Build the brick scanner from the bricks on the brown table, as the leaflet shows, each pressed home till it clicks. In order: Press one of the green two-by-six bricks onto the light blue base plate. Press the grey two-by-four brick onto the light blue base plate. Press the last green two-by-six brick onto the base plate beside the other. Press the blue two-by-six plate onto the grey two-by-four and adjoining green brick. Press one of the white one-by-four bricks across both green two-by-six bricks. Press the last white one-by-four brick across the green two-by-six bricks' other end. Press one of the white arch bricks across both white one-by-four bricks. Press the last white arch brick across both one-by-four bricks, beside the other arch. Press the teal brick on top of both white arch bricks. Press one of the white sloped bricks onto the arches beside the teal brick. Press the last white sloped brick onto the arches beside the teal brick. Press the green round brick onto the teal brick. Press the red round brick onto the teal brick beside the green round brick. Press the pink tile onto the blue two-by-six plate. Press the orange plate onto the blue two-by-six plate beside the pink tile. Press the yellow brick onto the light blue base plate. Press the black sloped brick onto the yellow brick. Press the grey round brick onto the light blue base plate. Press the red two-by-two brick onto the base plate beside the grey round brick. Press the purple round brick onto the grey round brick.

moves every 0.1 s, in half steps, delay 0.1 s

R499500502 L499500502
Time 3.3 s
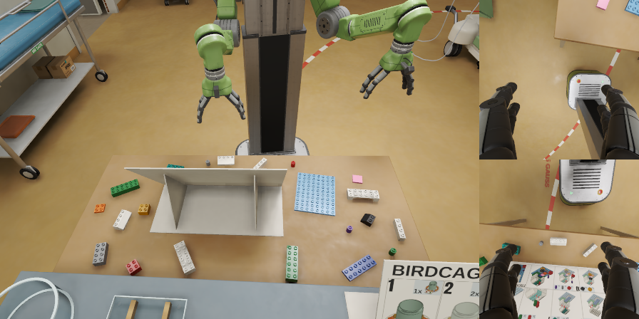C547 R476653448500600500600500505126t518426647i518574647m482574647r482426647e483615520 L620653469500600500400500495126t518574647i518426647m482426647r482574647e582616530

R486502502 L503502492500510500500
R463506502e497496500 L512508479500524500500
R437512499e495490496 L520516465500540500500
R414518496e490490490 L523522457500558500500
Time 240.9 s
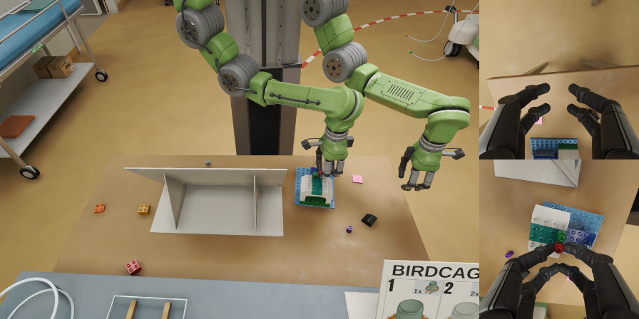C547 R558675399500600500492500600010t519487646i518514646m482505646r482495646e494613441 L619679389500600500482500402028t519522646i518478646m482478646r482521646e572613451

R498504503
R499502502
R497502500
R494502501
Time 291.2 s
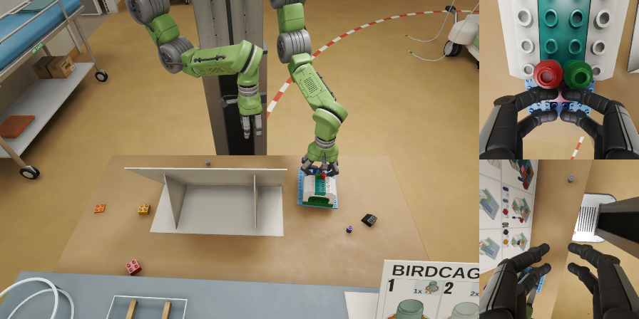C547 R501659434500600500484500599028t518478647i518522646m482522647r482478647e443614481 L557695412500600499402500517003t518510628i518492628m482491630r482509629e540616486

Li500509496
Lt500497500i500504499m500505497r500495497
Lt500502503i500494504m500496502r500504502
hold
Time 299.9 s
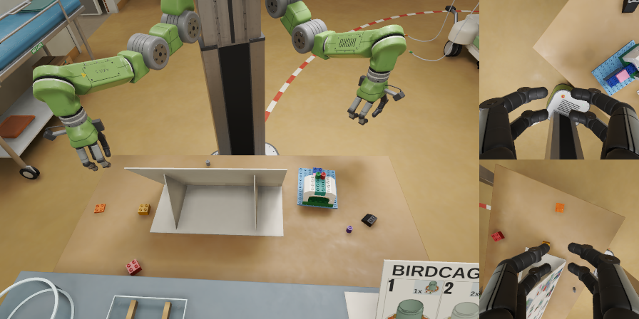C547 R390649397500600500470500595028t518478647i518522646m482522647r482478647e426602464 L595660441500600500421500439030t518523631i518477631m482477631r482523630e556617504

R500544500e500544497 L502544501e501546498
R500542500e500544497 L502542501e501544498
R500542503e500544500 L500544503e501544498
R502542504e500544500 L500542503e500544500
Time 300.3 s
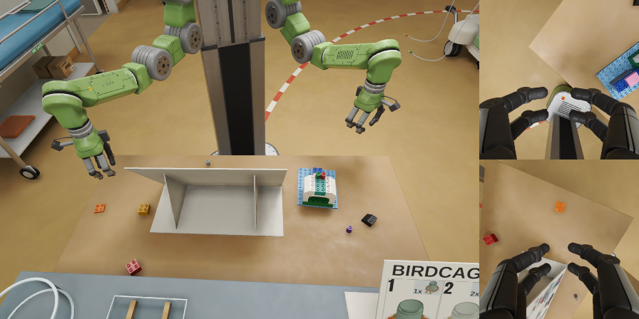C547 R390659397500600500470500595028t518478647i518522646m482522647r482478647e426611464 L595669441500600500421500439030t518523631i518477631m482477631r482523630e556627504

R500542503e500544500 L500542503e501542498
R502542501e500544497 L499542502e501542498
R502540501e500542497 L499542502e501544498
R500538503e500542500 L502540501e501542498
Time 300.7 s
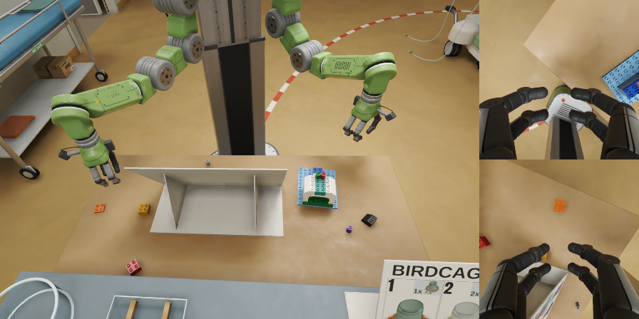C547 R390668397500600500470500595028t518478647i518522646m482522647r482478647e426620464 L595678441500600500421500439030t518523631i518477631m482477631r482523630e556636504

R500532503e498538499 L502534501e501538498
R500524503e500530497 L500524503e501530498
Re500516497 L500510503e501516498
hold
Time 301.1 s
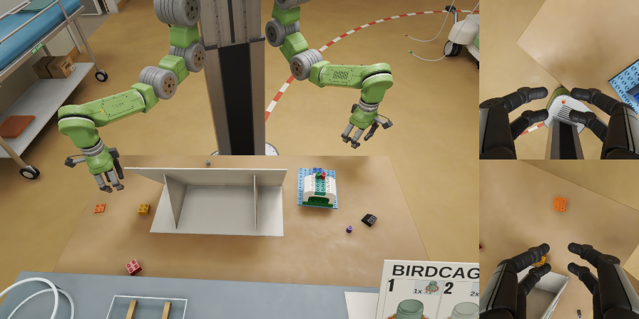C547 R390675397500600500470500595028t518478647i518522646m482522647r482478647e426628464 L595686441500600500421500439030t518523631i518477631m482477631r482523630e556644504

hold
hold
hold
Rt500499500i500501500m500501500r500499500
Rt500490503i500510503m500511503r500490503
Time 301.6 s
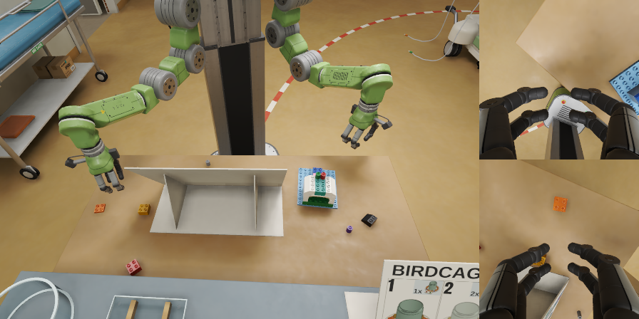C547 R390676397500600500470500595028t518478647i518522646m482522647r482478647e426629464 L595686441500600500421500439030t518523631i518477631m482477631r482523630e556644504

Rt500474505i500528505m500528504r500472504
Rt500461502i500541502m500543501r500462502
Rt500463497i500540497m500538497r500462497
Rt500477496i500526495m500526495r500473495
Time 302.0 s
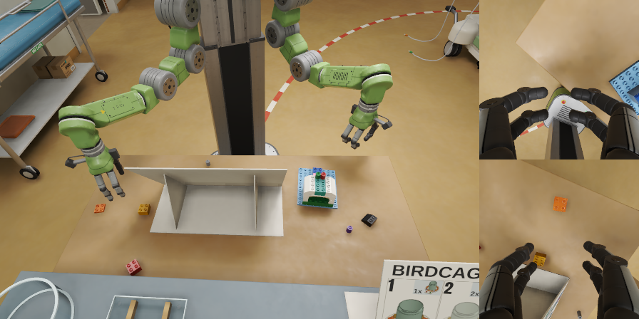C547 R390676397500600500470500595095t518445651i518555651m482556651r482447651e426629464 L595686441500600500421500439030t518523631i518477631m482477631r482523630e556644504

Rt500487496
Rt500493498
hold
Rt500499500r500499500
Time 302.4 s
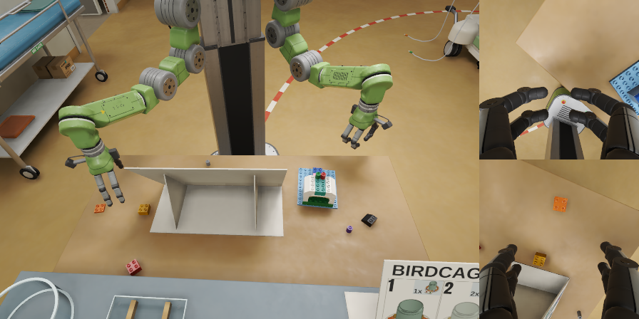C547 R390676397500600500470500595126t518425646i518573647m482574647r482427647e426629464 L595686441500600500421500439030t518523631i518477631m482477631r482523630e556644504

R497504500500502500500t500509500i500496500m500496500r500504500 L505498504500498500500
R482518496500504500500t500514500i500491500m500490500r500510500 L523488510500490500500
R465532493500510500500t500512500i500488500m500488500r500512500 L538482517500484500500
R446548488500516500500t500508500i500489500m500489500r500511500 L536492516500486500500e514488498
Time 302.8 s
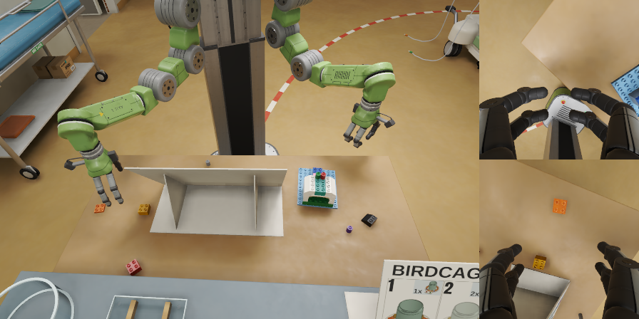C547 R388678396500600501472500596114t518436647i518566647m482566647r482434647e425629463 L598684442500600500424500435030t518523631i518477631m482477631r482523630e557644504

R438558485499522502500t500506500i500489500m500489500r500511500 L524504511500492500500e506490502
R440560486497522500500t500505500i500489500m500489500r500512500e481514485 L512506507e503498502
R450552489497518500500t500505500i500489500m500489500r500511500
R467542494499510502500t500506500i500489498m500489498r500511497
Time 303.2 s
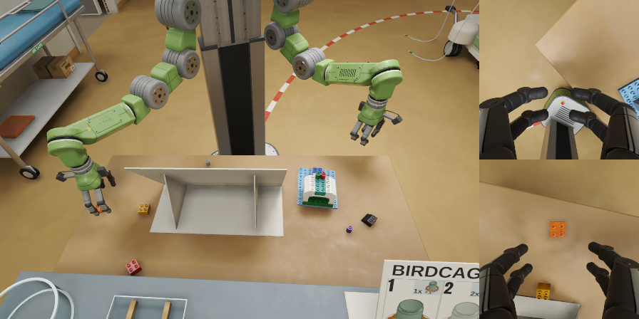C547 R376690393501600500486500599092t518444647i518552647m482552647r482448647e419632458 L602685444500600500427500432030t518523631i518477631m482477631r482523630e559642504

R482530496499504502500t500507500i500489494m500489494r500512493
R494516501t500508500i500488488m500488488r500513487
Rt500509497i500488486m500488486r500512487
R500498503t500509493i500491490m500491490r500504493
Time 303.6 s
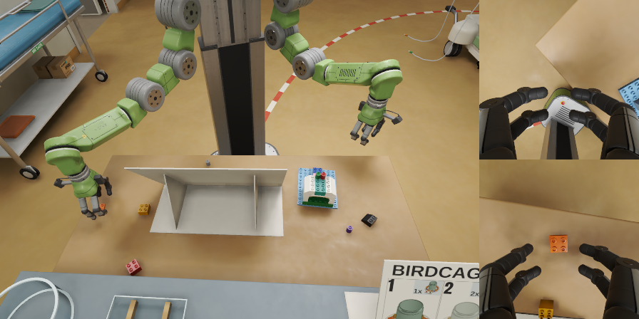C547 R373696392500600500490500599067t518453647i518536638m482536638r482465637e416633456 L602685444500600500427500432030t518523631i518477631m482477631r482523630e559642504

Rt500509490i500497495m500497495r500503496
Rt500511488i500498499m500498499r500502499
Rt500510494i500496499m500496499r500502499
Rt500497503i500499500m500499500
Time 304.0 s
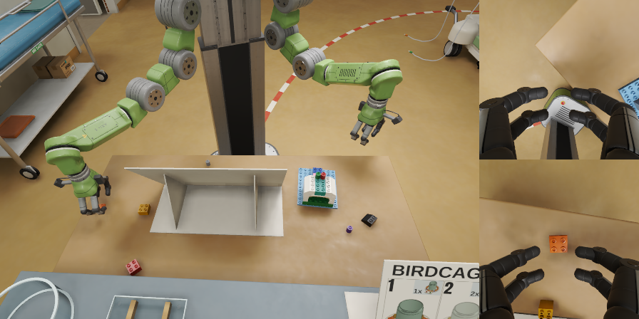C547 R372696392500600500490500599046t518468634i518530631m482530631r482470631e416633456 L602685444500600500427500432030t518523631i518477631m482477631r482523630e559642504

Rt500497500r500501499
R502498504t500501495
Rt500505494r500501500
Rt500502499i500497499m500497499r500503499
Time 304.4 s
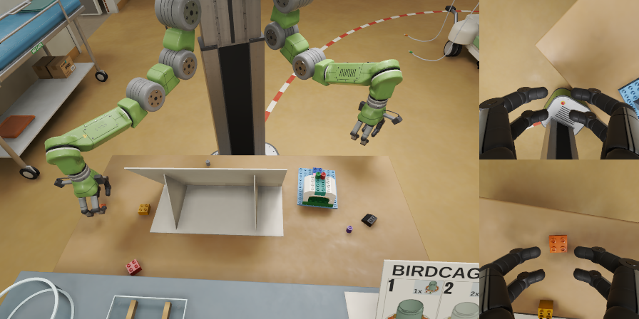C547 R373696392500600500490500599045t518468632i518529631m482529631r482471630e416633456 L602685444500600500427500432030t518523631i518477631m482477631r482523630e559642504

Rt500505500i500490497m500490497r500510497
Rt500501499i500501500m500501500r500499500
Rt500501499r500497501
R502512501
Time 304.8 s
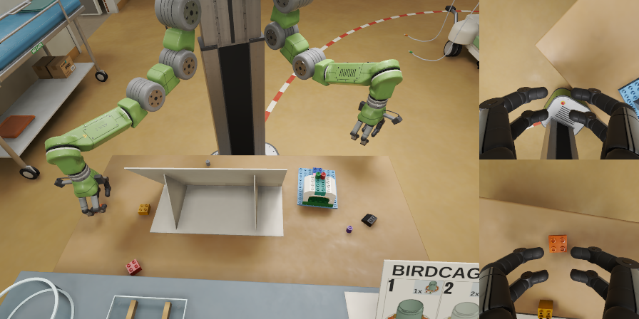C547 R373696392500600500490500599038t518471631i518525630m482525630r482475629e416633456 L602685444500600500427500432030t518523631i518477631m482477631r482523630e559642504

R503530500m500502501
R503538500
R502530501
R502518501
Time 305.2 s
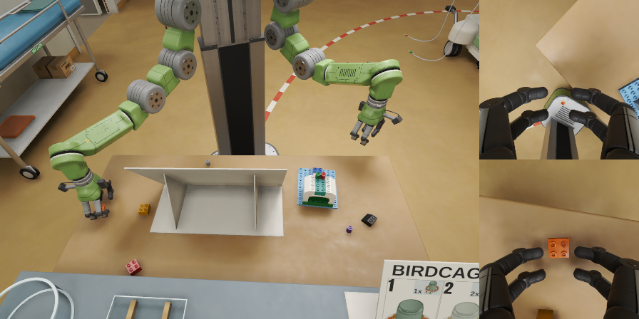C547 R373702392500600500490500599042t518471631i518529630m482529631r482472630e416635456 L602685444500600500427500432030t518523631i518477631m482477631r482523630e559642504

R500508503
hold
hold
R502500501
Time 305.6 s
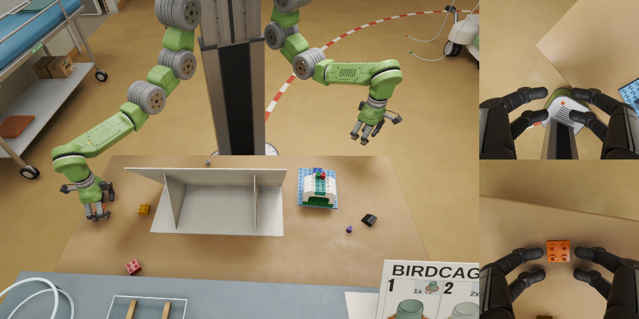C547 R373704392500600500490500599042t518471631i518529630m482529631r482472630e416636456 L602685444500600500427500432030t518523631i518477631m482477631r482523630e559642504

hold
Rt500502500i500499500m500499500r500501500
Rt500506500i500495500m500495500r500505500
hold
R502498501i500495500m500495500r500505500
Ri500495500m500495500r500505500
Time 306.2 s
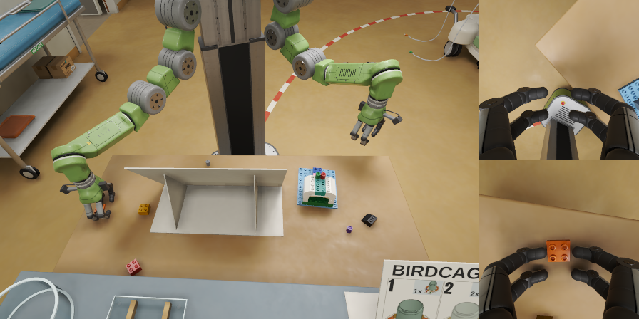C547 R373704392500600500490500599033t518477631i518525630m482525630r482476630e416636456 L602685444500600500427500432030t518523631i518477631m482477631r482523630e559642504

R500498503t500501500i500495500m500495500r500505500
Rt500502500i500495500m500495500r500504500
Rt500498500i500501500m500495500r500504500
Rm500495500r500504500
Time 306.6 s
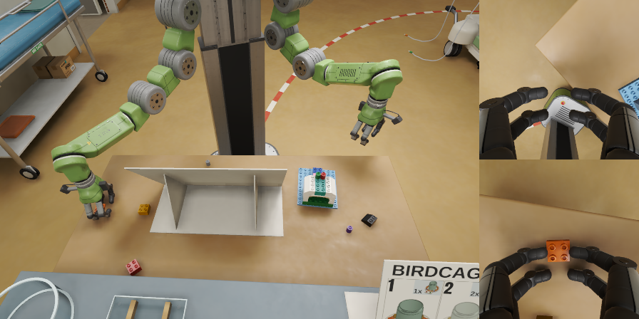C547 R373704392500600500490500599028t518477631i518521631m482519630r482481630e416636456 L602685444500600500427500432030t518523631i518477631m482477631r482523630e559642504

Rm500495501r500504501
Rt500499500m500495500r500504500
Rm500495500r500505500
R502500501m500495500r500505500
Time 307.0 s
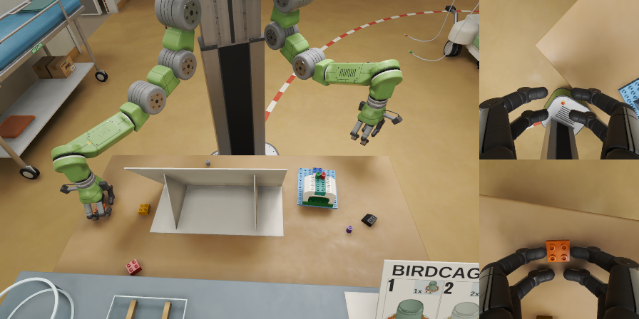C547 R373704392500600500490500599032t518475631i518523630m482513631r482486631e416636456 L602685444500600500427500432030t518523631i518477631m482477631r482523630e559642504

Rm500495500r500505500
Rm500495500r500505500
R500498503m500495500r500505500
Rr500505500
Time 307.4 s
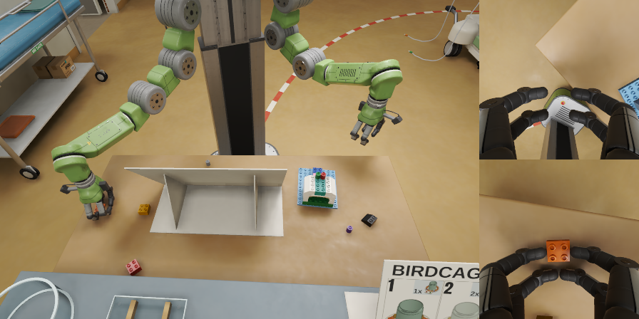C547 R373704392500600500490500599032t518475630i518523630m482507631r482492631e416636456 L602685444500600500427500432030t518523631i518477631m482477631r482523630e559642504

Rt500506499i500497499m500498498r500502498
R502500501t500509498i500493498m500494496r500505496
Rt500510497i500490496m500491494r500508494
Rr500508496
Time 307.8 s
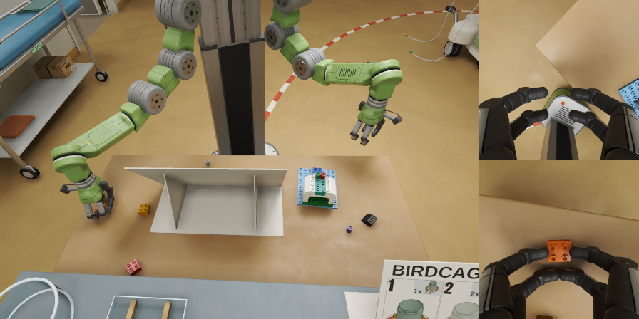C547 R373704392500600500490500599026t518480630i518522630m482505630r482493630e416636456 L602685444500600500427500432030t518523631i518477631m482477631r482523630e559642504

Rt500505498i500492497m500494497r500506497
R500500503
hold
Rt500504499i500493498m500495498r500505498
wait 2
R500498503i500494498
R500496503
hold
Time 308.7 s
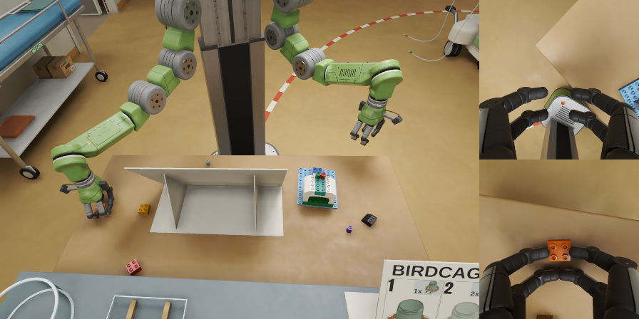C547 R373703392500600500490500599025t518480631i518521630m482505630r482493630e416636456 L603685444500600500427500432030t518523631i518477631m482477631r482523630e559642504

R502496501m500495497
R502494501
hold
R500494503
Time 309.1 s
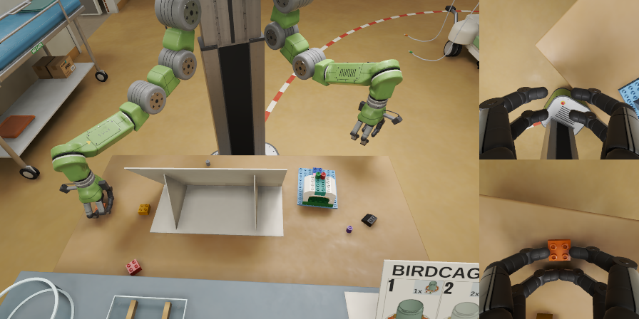C547 R373703392500600500490500599025t518480631i518521630m482505630r482493630e416636456 L602685444500600500427500432030t518523631i518477631m482477631r482523630e559642504

R500492503
R502490501
R500490500
R502488501
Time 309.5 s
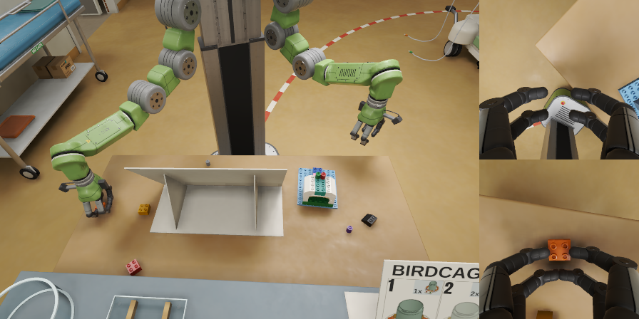C547 R373701392500600500490500599025t518480631i518521630m482505630r482493630e416636456 L602685444500600500427500432030t518523631i518477631m482477631r482523630e559642504

R502476504
R507460508
R524444518499498502500
R546436536500496500500
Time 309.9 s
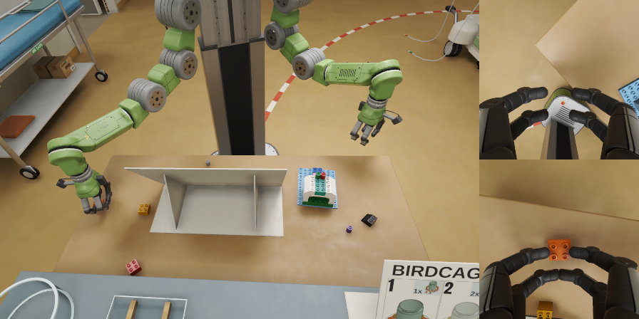C547 R374696393500600500489500599025t518480631i518521630m482505630r482493630e416634457 L602685444500600500427500432030t518523631i518477631m482477631r482523630e559642504

R568432553501492498500
R582428564501486498500
R592426567503480500500
R597424561503476500500
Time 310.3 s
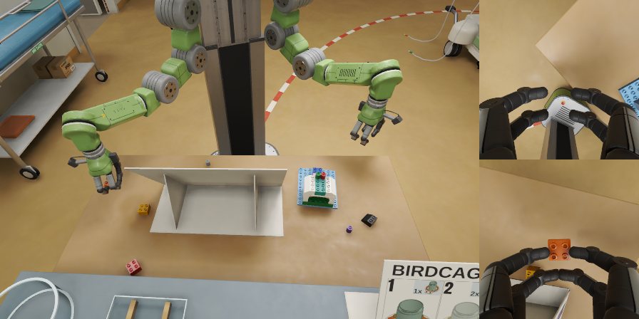C547 R388682404499600499482501598025t518480631i518521630m482505630r482493630e426634468 L602685444500600500427500432030t518523631i518477631m482477631r482523630e559642504

R605430544501472498500e551476548
R614440523502470497500e544486532
R623458508504470498500e539496518
R631476498504472498500e537498514
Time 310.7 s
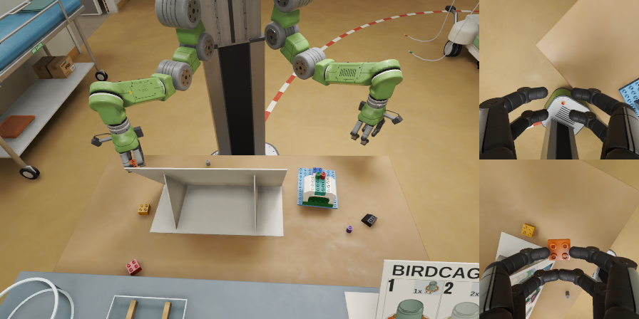C547 R410668411499600499463501593025t518480631i518521630m482505630r482493630e437631479 L603685444500600500427500432030t518523631i518477631m482477631r482523630e559642504

R635490496501472498500e537498514
R635496496500470497500e534500511
R638500499500470497500e531502506
R638500499501470498500e528500499
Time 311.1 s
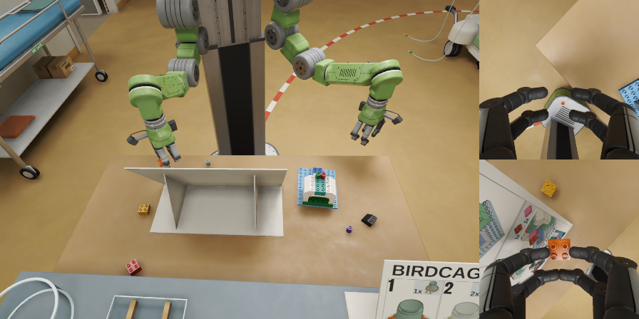C547 R438666410499600499445500583025t518480631i518521630m482505630r482493630e444631482 L603685444500600500427500432030t518523631i518477631m482477631r482523630e559642504

R638498496501470498500
R636498497501472498500
R635500499501472498500
R637502500500470497500
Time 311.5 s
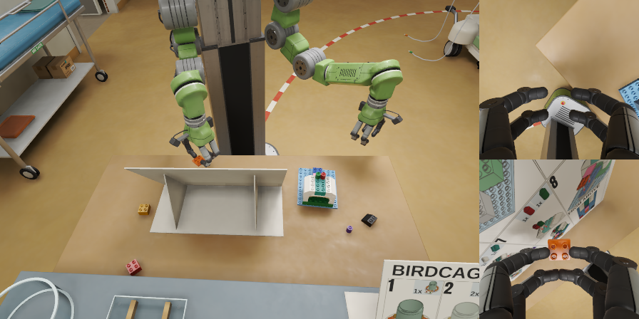C547 R466665410499600500429499570025t518480631i518521630m482505630r482493630e451630481 L603685444500600500427500432030t518523631i518477631m482477631r482523630e559642504

R637506500500470497500 L499498502
R637510503500470497500
R635516506500472497500e553502471
R634520511500472497500e557494476
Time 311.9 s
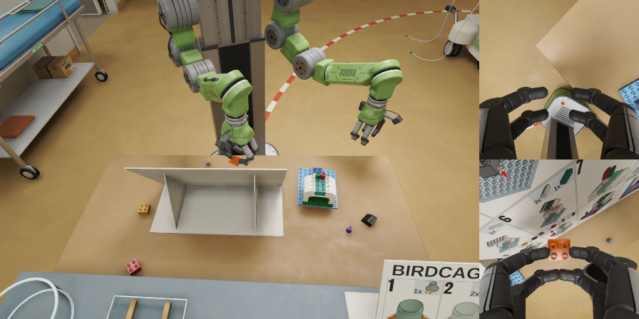C547 R494667410499600500416499554025t518480631i518521630m482505630r482493630e460631475 L603685444500600500427500432030t518523631i518477631m482477631r482523630e559642504

R633526515500470497500e559490480
R633532518500470497500e560496481
R631538521500472497500
R627542523500472497500
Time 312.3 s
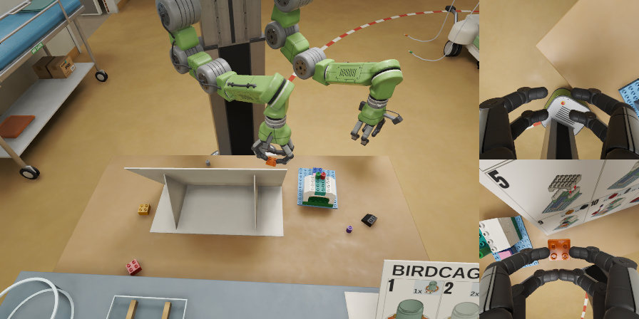C547 R522673413499600500406499535025t518480631i518521630m482505630r482493630e472629471 L603685444500600500427500432030t518523631i518477631m482477631r482523630e558642504

R624544526498474496500t500504498i500495499
R622546526498480496500
R607546525498488496500
R588544521500492497500
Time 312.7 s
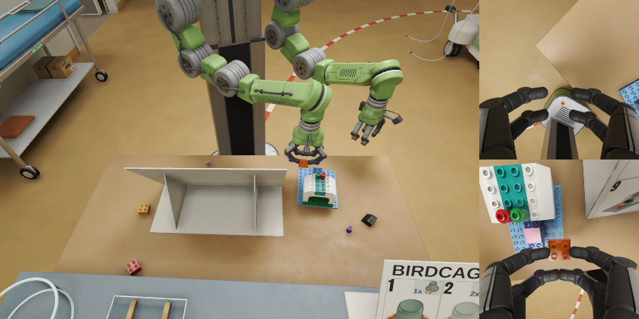C547 R547682418499600500402499520025t518481631i518522631m482505630r482493630e487630468 L603685444500600500427500432030t518523631i518477631m482477631r482523630e558642504

R560540514
R532534507
R512524504
hold
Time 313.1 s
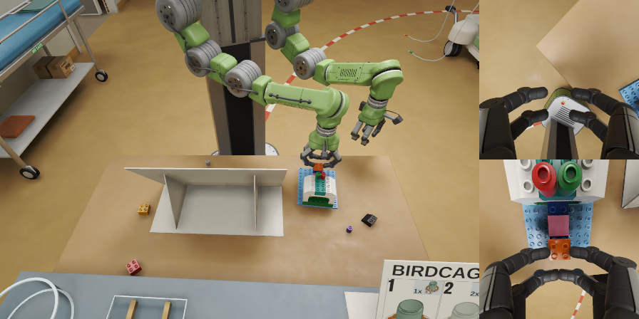C547 R558691421499600501401499517025t518481631i518522631m482505630r482493630e496630466 L603685444500600500427500432030t518523631i518477631m482477631r482523630e558642504

R499500502
R499500502498500499500
hold
hold
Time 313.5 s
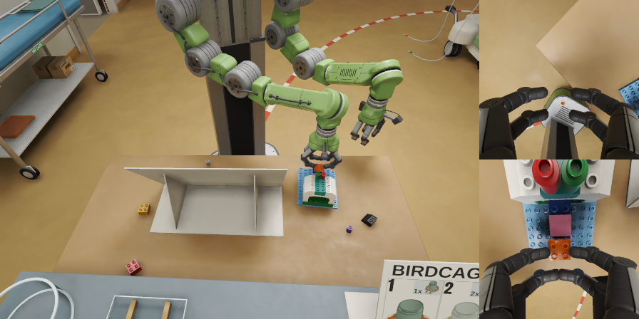C547 R559691421500600500401500517025t518481631i518522631m482505630r482493630e496631466 L603685444500600500427500432030t518523631i518477631m482477631r482523630e558642504

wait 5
R494498501
hold
hold
hold
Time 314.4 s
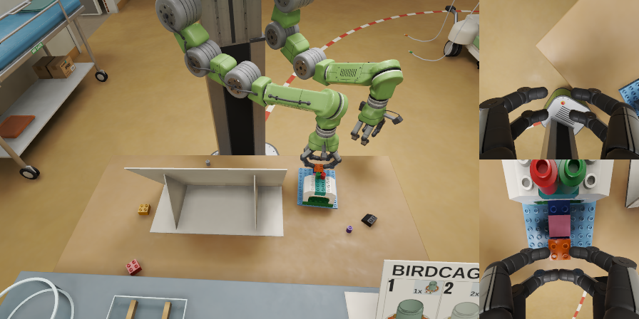C547 R558691421500600500401500517025t518481631i518522631m482505630r482493630e496631467 L603685444500600500427500432030t518523631i518477631m482477631r482523630e558642504

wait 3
R498502503
R498504503498502499500
R496506502i500494497
R497504500
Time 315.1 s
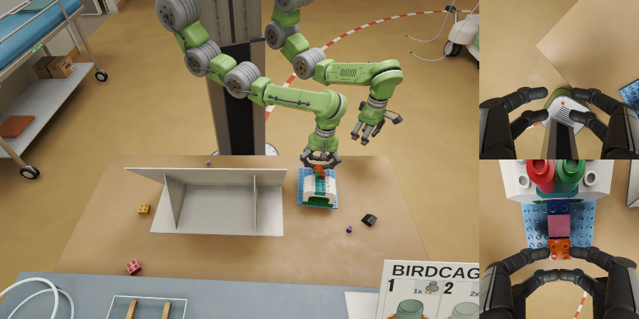C547 R558692421500600499402501518025t518481631i518522631m482505630r482493630e496632467 L603685444500600500427500432030t518523631i518477631m482477631r482523630e558642504

R497504500
R498504499
hold
R496500499
